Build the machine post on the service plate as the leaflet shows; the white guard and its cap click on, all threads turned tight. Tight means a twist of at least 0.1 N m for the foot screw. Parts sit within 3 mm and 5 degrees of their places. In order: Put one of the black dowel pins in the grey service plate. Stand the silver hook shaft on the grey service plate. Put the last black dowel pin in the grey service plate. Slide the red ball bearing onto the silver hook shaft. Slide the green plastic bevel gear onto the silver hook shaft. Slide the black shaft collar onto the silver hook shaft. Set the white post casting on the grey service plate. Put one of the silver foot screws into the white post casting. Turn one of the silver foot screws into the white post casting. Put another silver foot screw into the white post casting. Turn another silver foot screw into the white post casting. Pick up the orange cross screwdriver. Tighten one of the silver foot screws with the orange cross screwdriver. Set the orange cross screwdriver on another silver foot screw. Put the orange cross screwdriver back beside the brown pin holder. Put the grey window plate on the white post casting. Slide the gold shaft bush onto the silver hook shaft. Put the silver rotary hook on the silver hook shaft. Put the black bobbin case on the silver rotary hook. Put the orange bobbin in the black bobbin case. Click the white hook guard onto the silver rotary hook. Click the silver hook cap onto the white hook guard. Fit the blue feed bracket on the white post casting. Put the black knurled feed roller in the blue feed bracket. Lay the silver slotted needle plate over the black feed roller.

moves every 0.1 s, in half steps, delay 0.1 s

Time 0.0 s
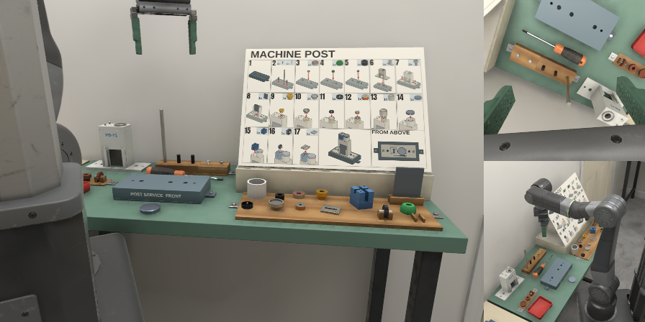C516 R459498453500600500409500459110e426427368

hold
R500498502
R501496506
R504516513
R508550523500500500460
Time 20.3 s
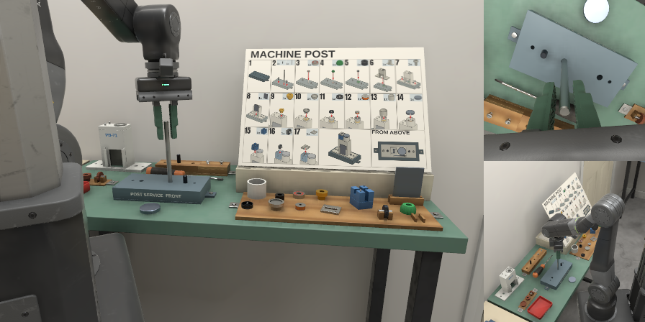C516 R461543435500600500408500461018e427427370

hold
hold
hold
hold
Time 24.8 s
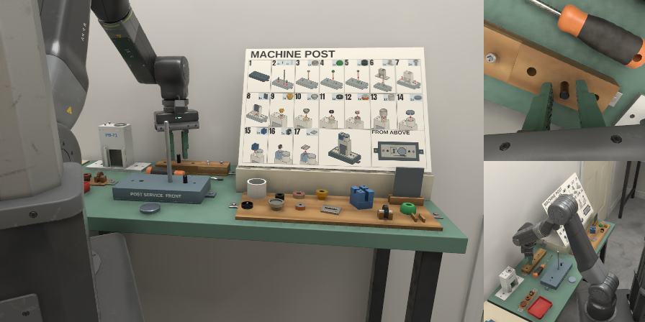C516 R458567477500600500408500461024e433442417

R498498498500500500476
hold
hold
hold
hold
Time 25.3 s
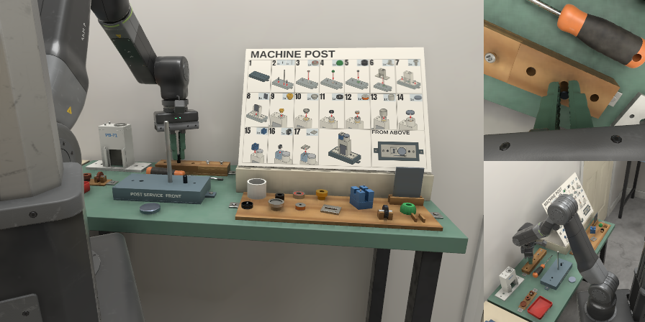C516 R458567477500600500408500461008e433442417

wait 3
R500486498
R499472496
R499458492
R495452485
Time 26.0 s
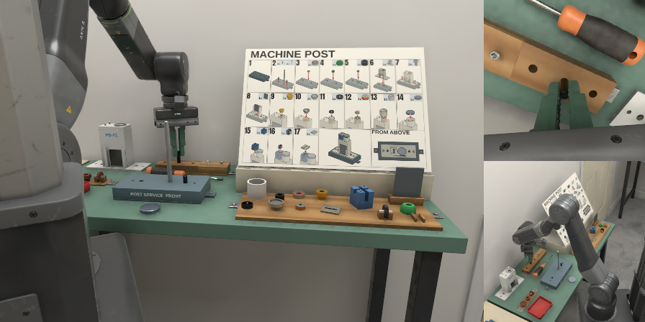C516 R458562477500600500408500461008e432440414

R484456456
R474468429
R467484410
R466494404
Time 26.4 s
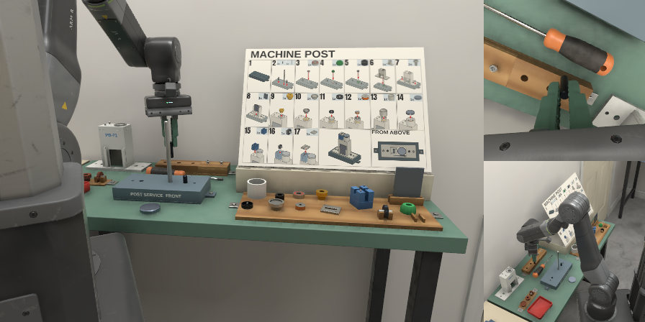C516 R453556464500600500408500461008e429434400

R466498404
R466498406
R468500416
R473502427
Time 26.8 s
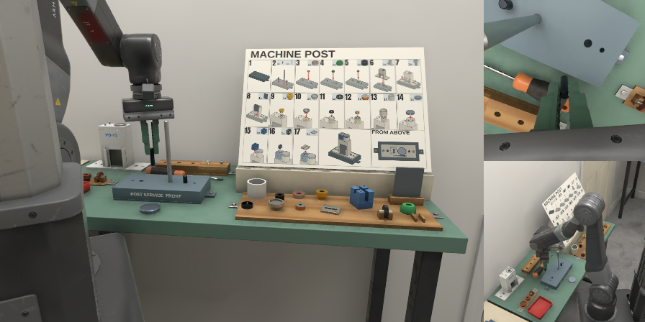C516 R446556445500600500408500461008e426429384

R481506450
R489508469
R496506487
hold
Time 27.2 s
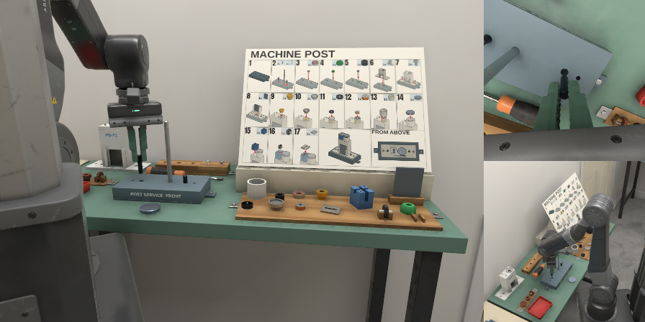C516 R443557437500600500408500461008e426428379

hold
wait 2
R498500502
hold
hold
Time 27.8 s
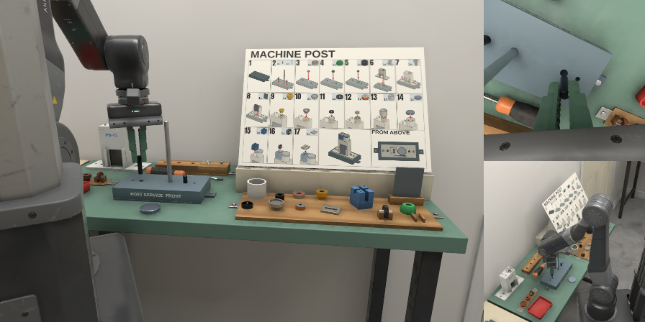C516 R443557438500600500408500461008e426428380

hold
R500502498
R500508500
R500510500498500500500
R500510500
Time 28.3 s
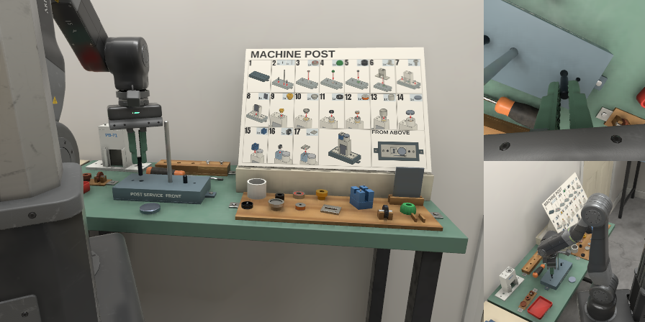C516 R443559438500600499408500461008e426429381

R500510500
R500510498
R500510498498500498500
R500512498
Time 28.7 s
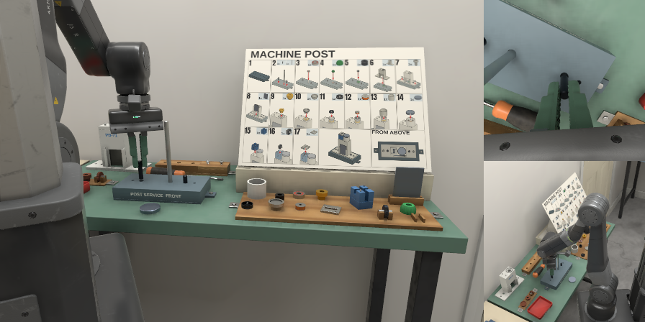C516 R443561438500600498408500461008e426429384

R498512500500500500500
R500510500
R500510500
R498510500
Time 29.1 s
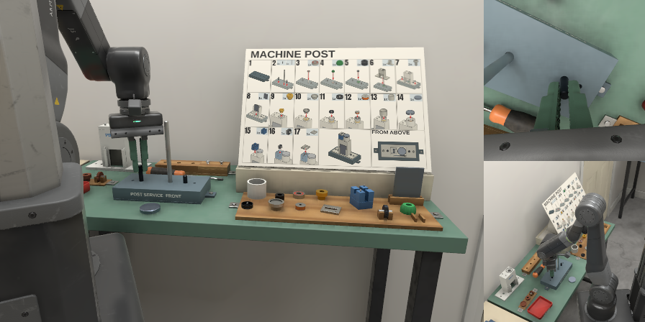C516 R443563438500600498408499461008e426430387

R498510500
R500510500
R500512500
R500510500
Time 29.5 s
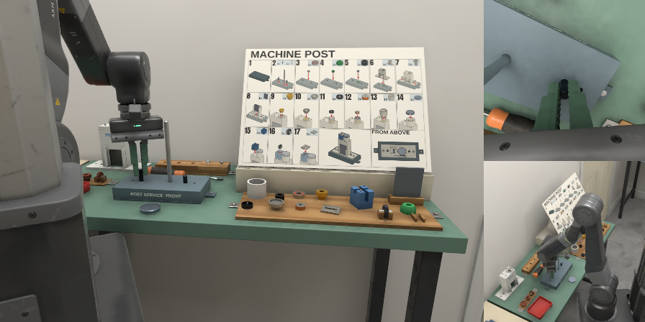C516 R443566438500600498408499461008e426431390

R498510500
R498510500
R500508500
R500504500
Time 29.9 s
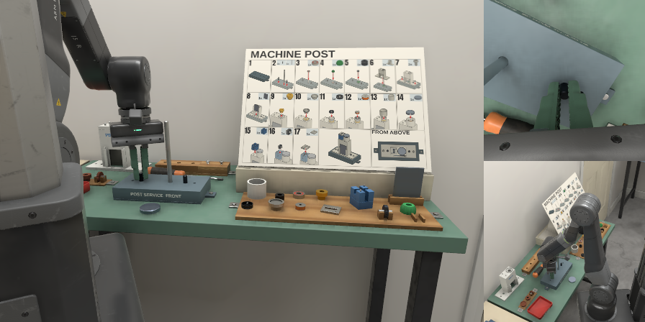C516 R443568438500600498408500461008e426431392

hold
hold
R500500500
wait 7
R500500500500500500510
hold
hold
hold
hold
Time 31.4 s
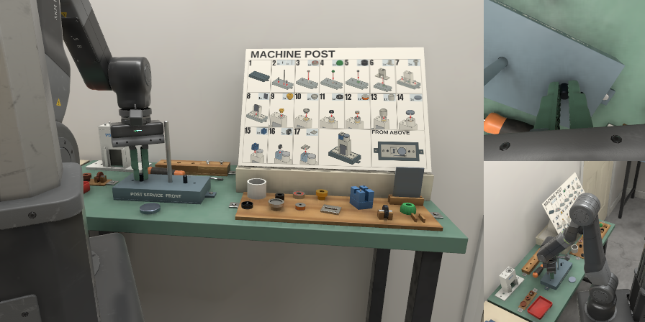C516 R443568438500600498408499461018e426431392

hold
hold
hold
R498482498
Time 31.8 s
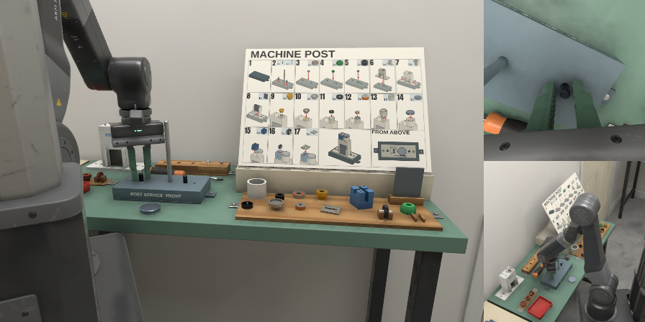C516 R443568438500600498408499461018e426431392

R498460498
R500432498
R500412500
R500398500
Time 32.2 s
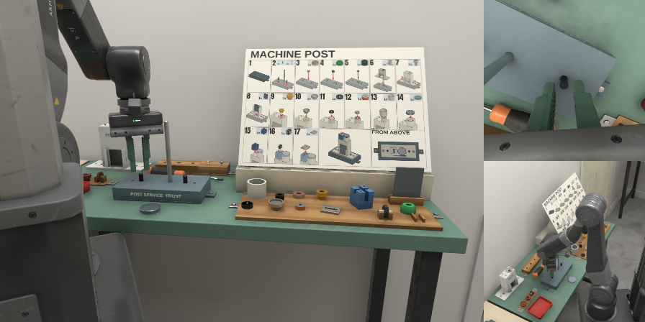C516 R443557438500600498408499461018e426428378

R500392498500504500518
R500390498498520498500
R504392497493540497500
R527412493489556498500
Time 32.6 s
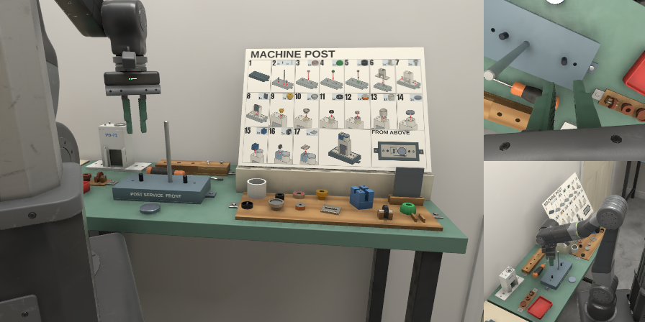C516 R443534437501600498405500470024e425427361

R553438491490566500500
R569474488490570502500
R573504488490570502500
R573520488490570502500
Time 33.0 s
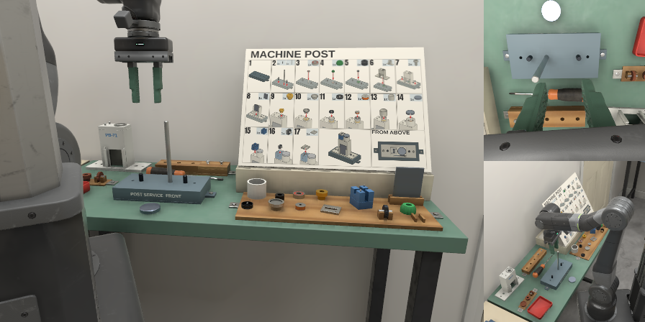C516 R455524435497600491402499518036e426427363

R569522488490570502500
R565522487490568504500
R563520487491568506500
R561520490493568505500
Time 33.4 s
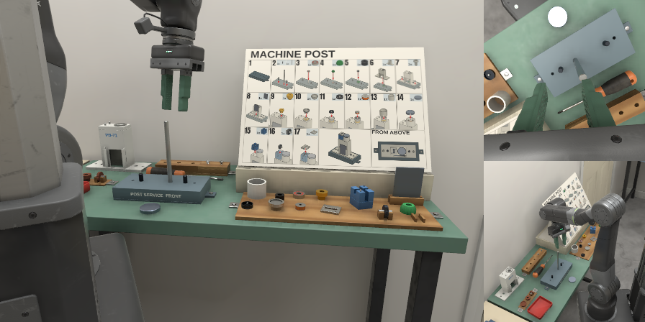C516 R469529432488599487423499564036e430428374

R559520492493568507500
R559518492495568507500
R558518492495568507500
R558518492497568509500
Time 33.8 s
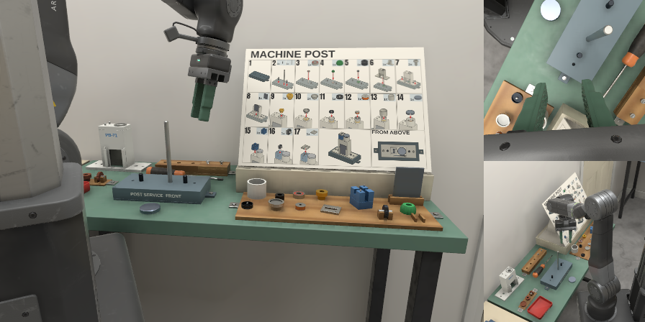C516 R482533431477597492465499594036e439429381

R558518494499568508500
R560518496499568508500
R562518496502568510500
R564518495502570510500
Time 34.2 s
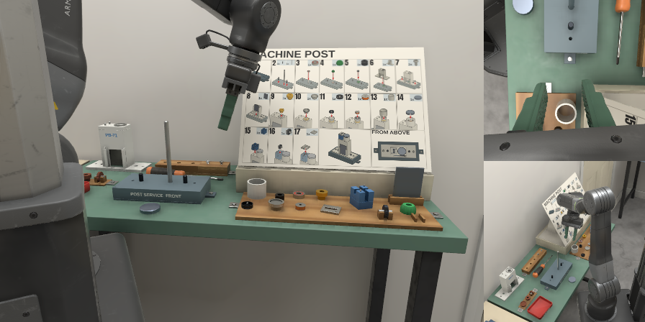C516 R495537430469595505515500599036e449432384

R566518495503570508500
R568520497505568507500
R574520496505568507500
R580524495507568507500
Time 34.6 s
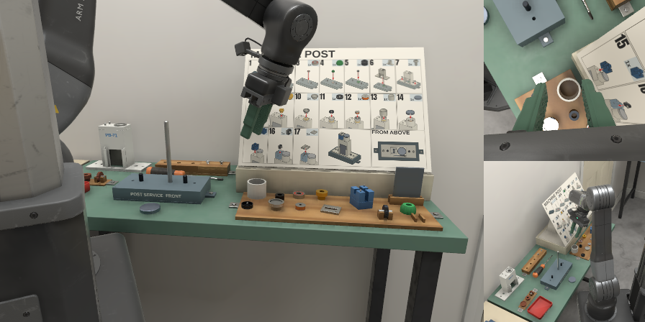C516 R510541429470592524562500579036e458435385

R584528494507568505500
R582544492509566503500
R574562494509562503500
R548576496506546501500
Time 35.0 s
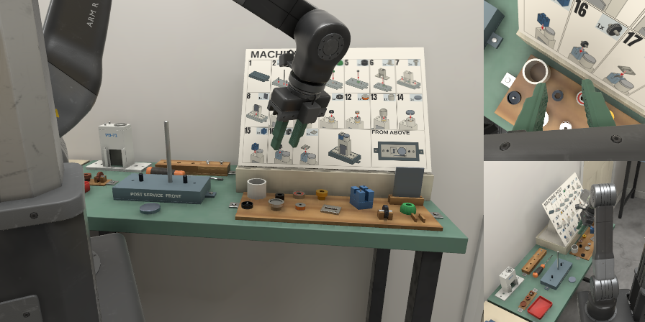C516 R528549427482589541592500539036e470439384

R520580499504526499500
R502566500502512500500
R496544501
R496520501
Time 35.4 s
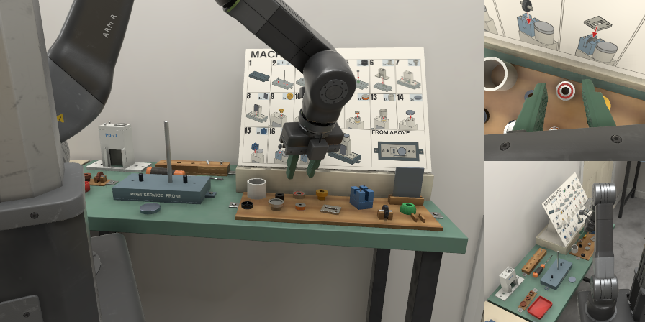C516 R533564427489588546598501522036e478444387

hold
R498500500
hold
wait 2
R496498501
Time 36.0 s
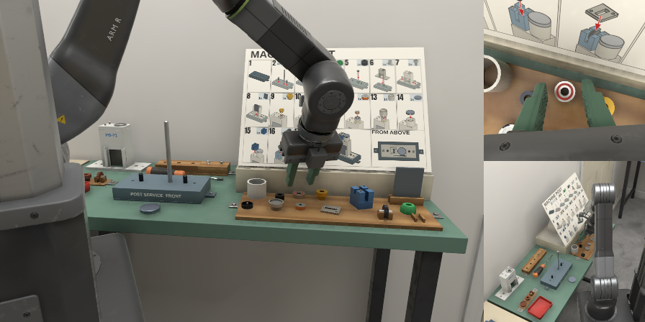C516 R533566427489588546598500522036e478444387

hold
hold
hold
R498516500
R496532501
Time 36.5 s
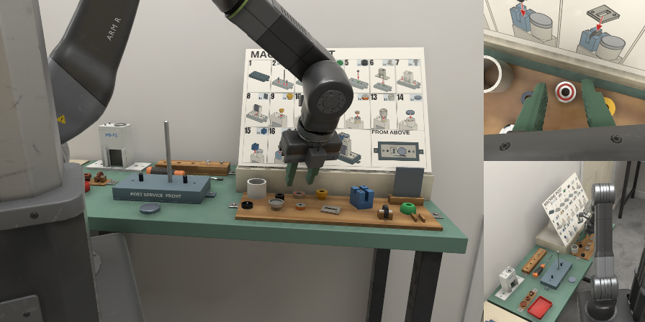C516 R533567427489588546598500522036e479444387

R498534500
R498524500
R498512500
hold
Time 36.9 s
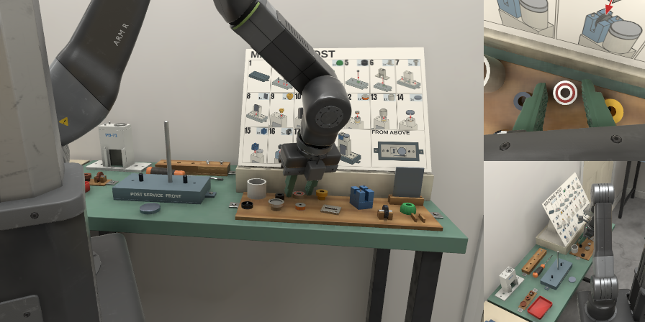C516 R533573427489588546598500522036e482447389

hold
R498498500500500498479
hold
hold
hold
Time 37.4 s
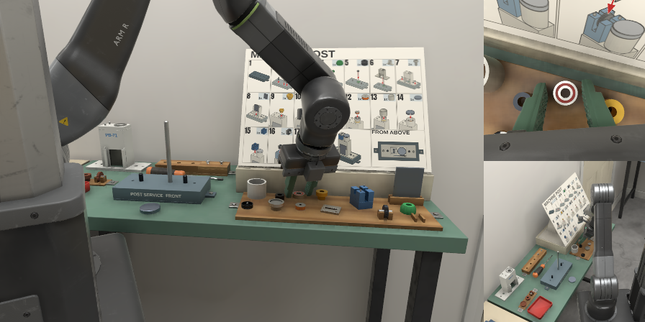C516 R533573427490588546598500522036e482447389

hold
hold
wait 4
R498482500
R496462501
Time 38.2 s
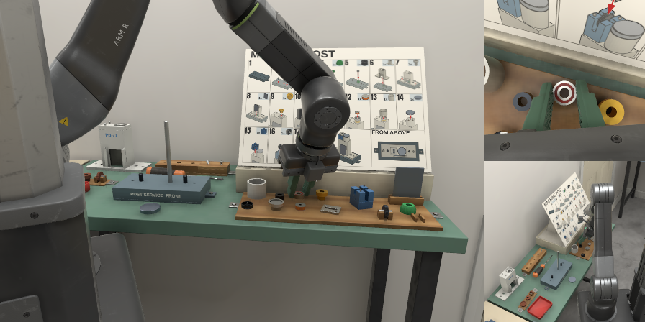C516 R533573427490588546598500522024e481446388

R486440500500496500500
R470428501500492500500
R442428504500488500500
R416436506500484500500
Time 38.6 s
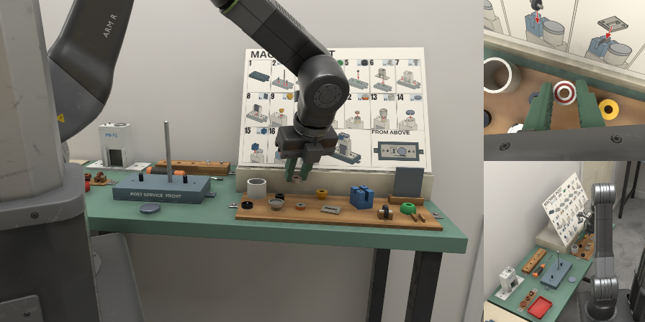C516 R528560427489588546597499526024e469439385

R400446507500480500500
R396450508500476500500
R394452508500474502500
R396452508500474502500
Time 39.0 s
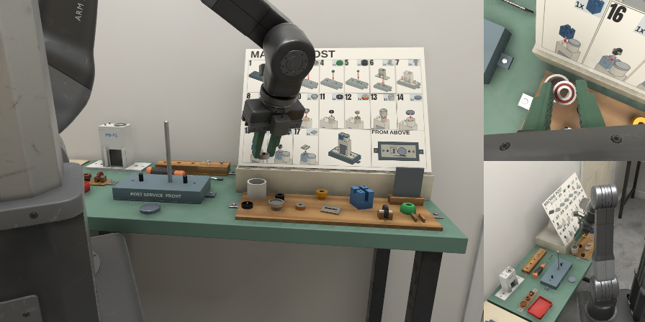C516 R508548429482588543592499540024e451432379

R396452508500474500500
R396452508500474500500
R395452506500474502500
R397454505500476502500
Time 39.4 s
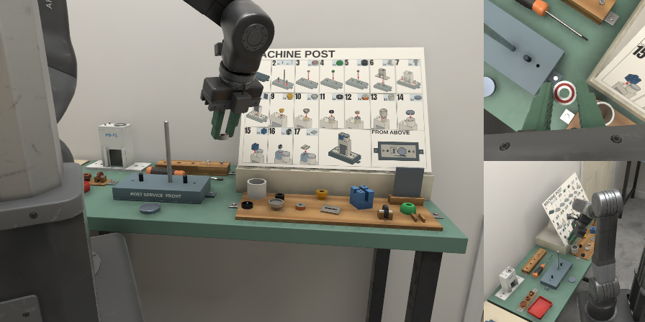C516 R486538431474588539582499557024e434428371

R404456506500482502500
R416462506500486500500
R440478504500490500500
R462492502
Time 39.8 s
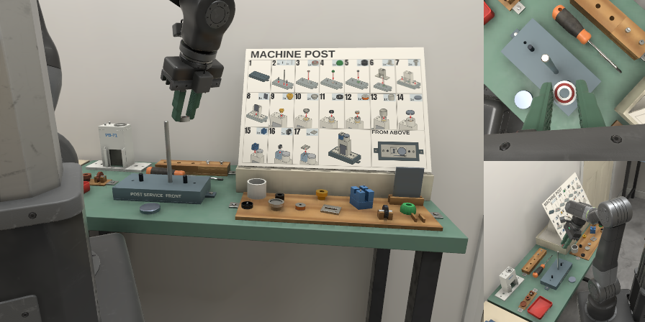C516 R467530432470589535574499567024e423427360

R482498503500498502500
hold
hold
hold
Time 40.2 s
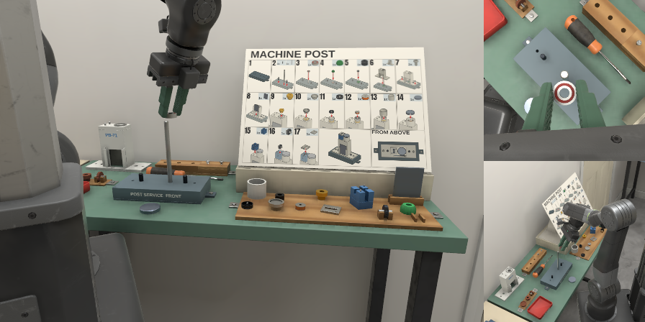C516 R463529432468588535573499568024e423427360

hold
hold
R490502510
R481506517
R479508520
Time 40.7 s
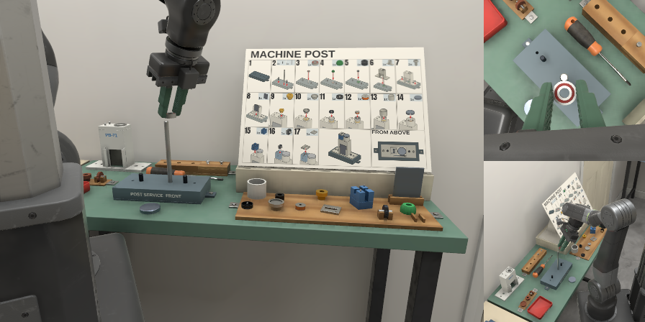C516 R462530434468588535573499568024e423427360

R484510515
R491510508
R496508503
R498506500
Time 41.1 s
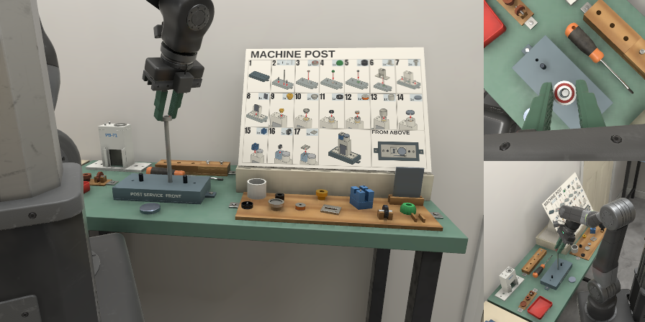C516 R460532436468588535573499568024e424427361

R498506500
hold
hold
R500500500
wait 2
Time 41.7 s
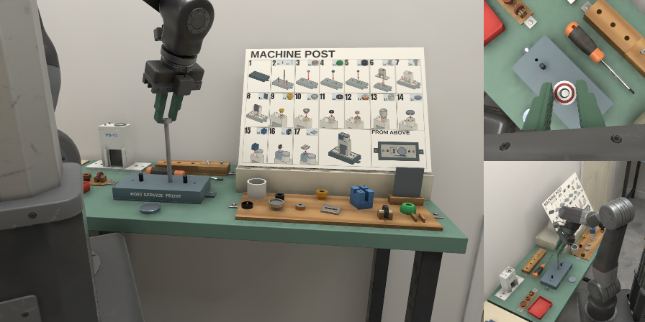C516 R460533436468588535573499568024e424427361

hold
hold
R500500498
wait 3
R498512500
R498522500
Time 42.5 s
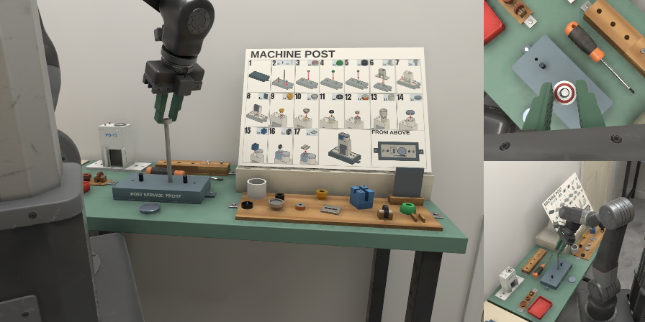C516 R460534436468588535573499568024e425427362

R500528500
R500528500
R498528500500500500490
R498526498
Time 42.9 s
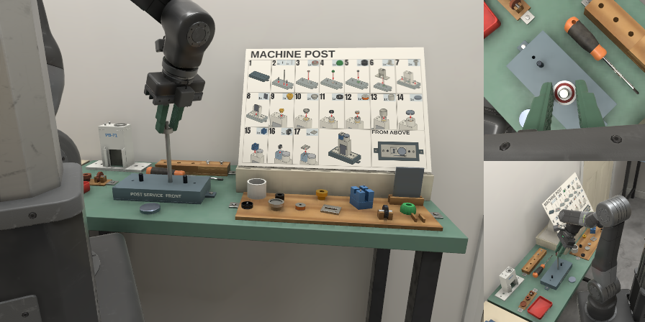C516 R460540436468588535573500568023e428427366

R500526500
R500528500
R498528500
R498526498
